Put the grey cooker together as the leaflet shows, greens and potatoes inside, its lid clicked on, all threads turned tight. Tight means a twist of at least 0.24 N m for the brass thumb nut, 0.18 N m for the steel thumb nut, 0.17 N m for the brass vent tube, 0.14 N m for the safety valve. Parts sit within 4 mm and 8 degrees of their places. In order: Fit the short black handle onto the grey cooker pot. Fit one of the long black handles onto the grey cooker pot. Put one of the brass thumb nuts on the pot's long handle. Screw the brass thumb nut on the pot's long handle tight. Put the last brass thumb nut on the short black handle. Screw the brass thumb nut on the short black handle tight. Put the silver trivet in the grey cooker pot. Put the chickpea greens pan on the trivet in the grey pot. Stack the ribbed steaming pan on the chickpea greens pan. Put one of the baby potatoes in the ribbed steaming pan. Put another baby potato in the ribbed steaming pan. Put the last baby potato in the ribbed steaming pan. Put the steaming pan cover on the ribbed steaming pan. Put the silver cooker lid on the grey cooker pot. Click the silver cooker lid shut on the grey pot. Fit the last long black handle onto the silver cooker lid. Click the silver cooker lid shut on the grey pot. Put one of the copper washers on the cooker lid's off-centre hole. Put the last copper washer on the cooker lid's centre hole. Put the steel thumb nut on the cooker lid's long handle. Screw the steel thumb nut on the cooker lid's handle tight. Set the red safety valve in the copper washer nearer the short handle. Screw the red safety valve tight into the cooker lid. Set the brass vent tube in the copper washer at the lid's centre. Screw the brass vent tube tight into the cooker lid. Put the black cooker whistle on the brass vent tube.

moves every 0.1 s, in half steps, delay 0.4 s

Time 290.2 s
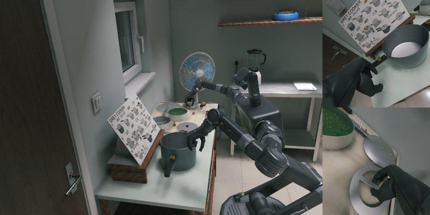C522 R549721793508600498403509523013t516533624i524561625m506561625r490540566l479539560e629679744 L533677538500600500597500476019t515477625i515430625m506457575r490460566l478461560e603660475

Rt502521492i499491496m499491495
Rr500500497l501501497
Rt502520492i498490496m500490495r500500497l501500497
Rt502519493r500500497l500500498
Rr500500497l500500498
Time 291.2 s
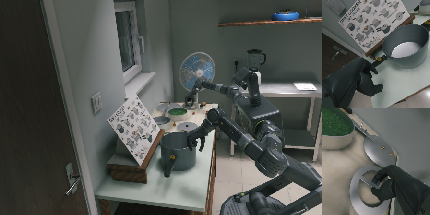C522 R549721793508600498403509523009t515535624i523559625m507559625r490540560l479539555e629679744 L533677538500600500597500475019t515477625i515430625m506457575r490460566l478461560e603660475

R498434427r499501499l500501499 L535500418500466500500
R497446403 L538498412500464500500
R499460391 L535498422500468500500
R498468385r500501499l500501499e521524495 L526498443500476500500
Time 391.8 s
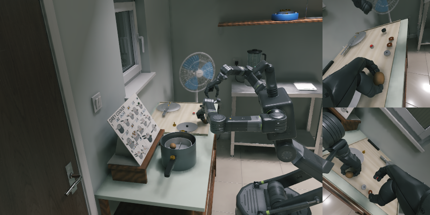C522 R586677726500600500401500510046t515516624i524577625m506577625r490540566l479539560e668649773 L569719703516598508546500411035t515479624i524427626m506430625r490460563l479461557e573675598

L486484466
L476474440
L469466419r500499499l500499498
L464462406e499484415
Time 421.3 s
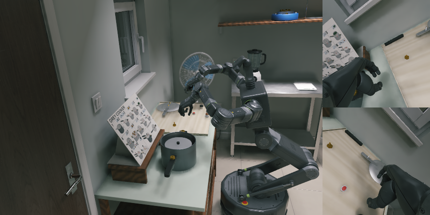C522 R547687768498600500401498512041t515506622i516579611m507544574r490540566l479539560e636649815 L529683660502599513600499491020t515471624i524437625m507437625r490460566l479461559e574656576

R409548498501504506500t500503498i500499500m499500500r499500500l501500500 L459526595522504499500t500497500
R407550498501504506500t500501497i500499499 L459526595522504499500t500497500
R408550496501506506500t501504496i500497499m500500498r500500498l500501498e431524456 L459526593522504499500t500497500
R410548496501506506500t500500498i499501500m500500501r500500501l500501500e432524450 L459526593522504499500t500497500e470528569
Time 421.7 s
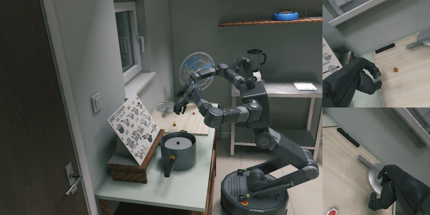C522 R528697768496600501401496516028t516516610i516575608m507544574r490540566l479539560e622650809 L520688680504596527599499488011t515468624i524442625m507442625r490460566l479461559e565658588

R416544497501504506500t501501499i500502501r500500501l500500501e436528449 L459526595522504499500t500497499i499502499m500502499e474528571
R424540498501504506500 L459524595522502499500t499500500i499500500m500500501e478530574
R442530498 L461526596523502497500t500498500i499501500m500501500e481536578
R462518499501502504500 L459526593521504497500t501492498i499504499m499503499r500500498l500499498e487538579
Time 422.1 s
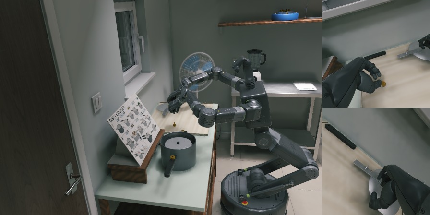C522 R509708767493600501402493519024t516519607i517572606m506544573r490540565l479539558e608654801 L511694701507591541599499485006t515464624i524444625m507444625r490460566l479461559e557664600

R482504500 L459524593521504497500t502485495i499508497m499507496r500500497l501500497e490536585
R496500499 L459526595522504499500t500502500i501499500m500499500r500500501l500500501e496538592
L461526592520502499500t499505502i501497501r500500502l500500502
L465520582518502498500l500500502
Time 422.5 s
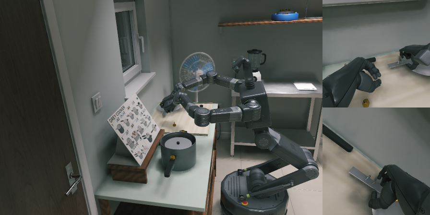C522 R494716767491600502403491521025t517519607i517574608m506544575r490540566l479539560e596660792 L502700721511584554598499482003t515462624i523445625m507445625r490460566l479461559e553670616

L474516561514502498500m500498501
L480510540512500500500
L490502517
hold
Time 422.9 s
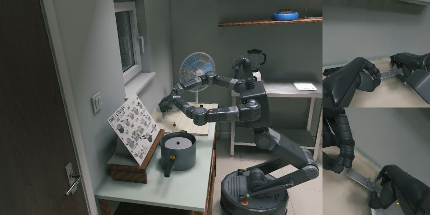C522 R492717767490599502403489521025t517519607i517574608m506544575r490540566l479539560e595661790 L494705741514575564598499479001t515461624i524445625m506445624r490460566l478461559e552677634

hold
L502498498500500500500
L502498498
hold
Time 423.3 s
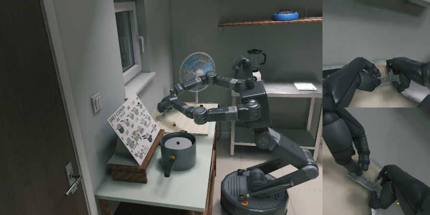C522 R493717767490599502403489521025t517519607i517574608m506544575r490540566l479539560e595661790 L490708749516571569598500478003t515462624i524444625m506444625r490459566l479461560e553681645

hold
hold
hold
hold
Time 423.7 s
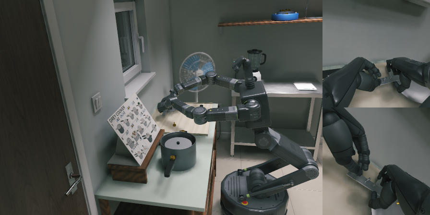C522 R493717767490599502403489521025t517519607i517574608m506544575r490540566l479539560e595661790 L490708749516571569598500478003t515462624i524444625m506444625r490459566l479461560e553681645

hold
R503496496 L503496496
hold
L503496496
L503496496
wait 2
R502500498 L502500498
R500504498500502500500 L500504498
R500508498 L500508498500502500500
R502510498 L502510498
R502510498 L502510498
R502510498 L502508498
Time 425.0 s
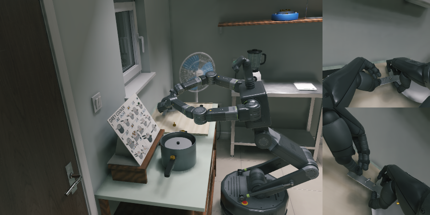C522 R493717767490599502403489521025t517519607i517574608m506544575r490540566l479539560e595661790 L490708748516571569598500478003t515462624i524444625m506444625r490459566l479461560e553681645

R502508498 L502508498
R502508498 L502510498
R502508498 L503510496
R502510498 L503510496
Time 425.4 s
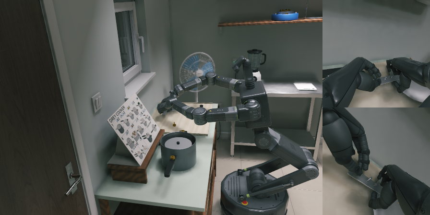C522 R492719767490599502403490522025t517519607i517574608m506544575r490540566l479539560e595662790 L490710748516571569597500477003t515462624i524444625m506444625r490459566l479461560e553682646

R502508498 L503508496
R502508498 L502508498
R502508498 L502506498
R503510496
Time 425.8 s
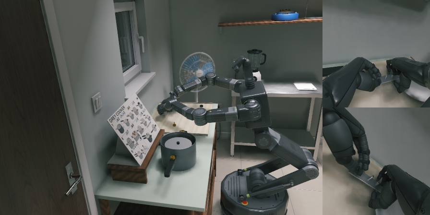C522 R492722767490599502403490522025t517519607i517574608m506544575r490540566l479539560e594663790 L490713749516571569597500477003t515462624i524444625m506444625r490459566l479461560e554683646

R501506496
hold
hold
hold
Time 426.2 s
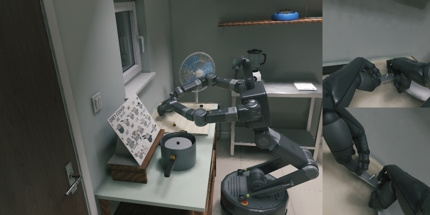C522 R493724767490599502403490522025t517519607i517574608m506544575r490540566l479539560e594664790 L490715749516571569597500477003t515462624i524444625m506444625r490459566l479461560e554685646

Rt500505500i500495500
Rm500500501
Ri500495500
Ri500495500
Rt500502500i500495500
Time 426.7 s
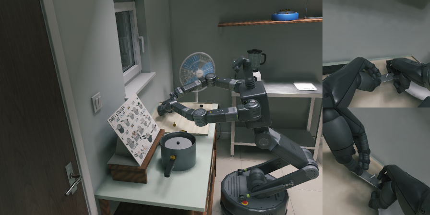C522 R492725767490599502403489522025t517519607i517574608m506544573r490540566l479539560e594665790 L490715748516571569597500477003t515462624i524444625m506444625r490459566l479461560e554685646

Rt501502500i501495500
Rt501503500i501495500
Rt501504500i501495500 Lm501500501
Rt500504500i500495500
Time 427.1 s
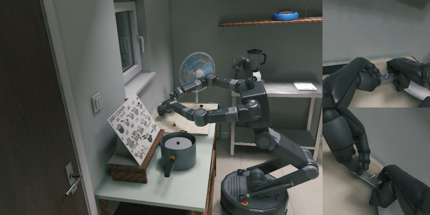C522 R492725767490599502403489522016t517524607i517567608m506543573r490540566l479539560e594665790 L490715748516571569597500477003t515462624i524444625m506444625r490459566l479461560e554685646

Rt500504500i500495500
Rt500503500i500495500 Lm500499501
Rt500503500i501494500
Rt500504499i501494499
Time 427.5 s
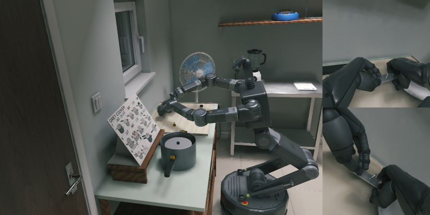C522 R492725767490599502403489522009t518528607i518562608m506543573r490540566l479539560e594665790 L490715748516571569597500477003t515462624i524444625m507445625r490459566l479461560e554685646

Rt500504499i501494499
Rt500504500 Lm499498500
Rt500504500
Rt500504500
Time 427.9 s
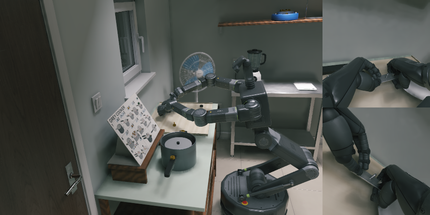C522 R492725767490599502403489522002t518532607i519556609m506543573r490540566l479539560e594665790 L490715748516571569597500477003t515462624i524444625m507445626r490459566l479461560e554685646

Rt500504499 Lm500498501
Rt500505499
Rt500506499
Rt500503499i500499499
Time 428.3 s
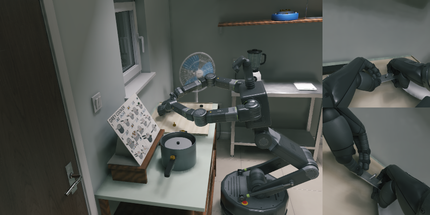C522 R492725767490599502403489522000t518536607i519553609m506543573r490540566l479539560e594665790 L490715749516571569597500477003t515462624i524444625m506444625r490459566l479461560e554685646

Rt501509494i502490494m501500500r500500498l500500498
Rt503517488i504483488m500500497r500500497l501500497
Rt504523482i505478482
Ri505480483m500500497r500500497l501501497
Rm500500497r500500497
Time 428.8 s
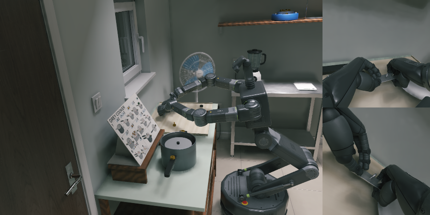C522 R492725767490599502403489522000t517539608i519553609m506544573r490540566l479539560e594665789 L490715748516571569597500477003t515462624i524444625m506444625r490459566l479461560e554685646

Rm500500497l500500498
R502498498m500500497r500500497l500500498 Lm501498501
Rm500500497l500500498
R502496498m500500497r500501497l500501498
